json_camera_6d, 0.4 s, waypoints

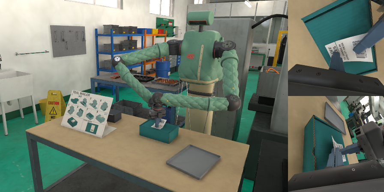R 121 187 1621, 20 64 -74, -26 -69 -67, 0. L 93 214 1566, -2 96 29, 91 -10 39, 0. Base. Camera 745, 2 -96 -29
{"right": {"position": [0.121, 0.187, 1.621], "rotation": [0.943, -0.330, -0.028, -0.262, -0.691, -0.674], "gripper": 0.000}, "left": {"position": [0.093, 0.214, 1.566], "rotation": [-0.405, -0.273, 0.873, 0.914, -0.100, 0.393], "gripper": 0.000}, "base": [0.000, 0.000, 0.000]}

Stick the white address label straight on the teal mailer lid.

{"right": {"position": [0.121, 0.186, 1.620], "rotation": [0.942, -0.335, -0.032, -0.267, -0.685, -0.678], "gripper": 0.014}, "left": {"position": [0.093, 0.218, 1.568], "rotation": [-0.405, -0.273, 0.873, 0.914, -0.100, 0.393], "gripper": 0.000}, "base": [0.000, 0.000, 0.000]}
